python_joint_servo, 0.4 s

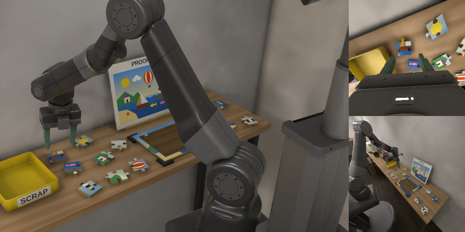R joints -35 45 80 -1 49 40, 560 268 70, 10 5 -99, -8 -100 -6, 64. Torso joints 418. Base. Camera -574 586 822, 73 -47 -49, -51 -86 5
arm.servo_j([-0.613, 0.784, 1.392, -0.021, 0.851, 0.707])
arm.gripper.move(0.064)
torso.move(0.418)
base.move(0.000, 0.000, 0.000)

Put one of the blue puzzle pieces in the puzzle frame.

arm.servo_j([-0.608, 0.907, 1.257, -0.002, 0.972, 0.684])
